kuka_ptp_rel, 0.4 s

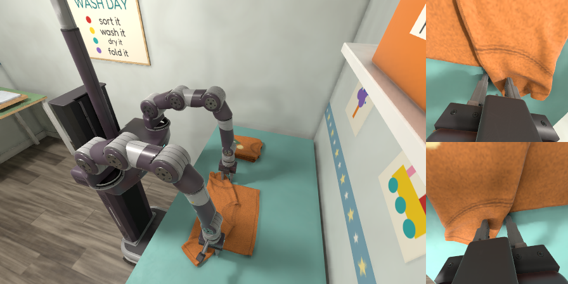R joints 2 66 11 84 1 19 -96, 489 -203 794, -1 1 -100, 100 5 -1, 38. L joints 1 66 5 99 0 10 -88, 448 196 794, -1 0 -100, -100 -6 1, 39. Torso joints 773. Base. Camera 606 -543 1662, -24 74 -63, 95 31 0

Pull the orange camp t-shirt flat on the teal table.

R: PTP_REL {A1 0.02, A2 -0.04, A3 0.07, A4 0.04, A5 0.16, A6 -0.37, A7 -0.19}
R: GRIP(28.3)
L: PTP_REL {A1 0.00, A2 0.23, A3 -0.13, A4 -0.34, A5 -0.01, A6 0.60, A7 0.01}
L: GRIP(28.6)
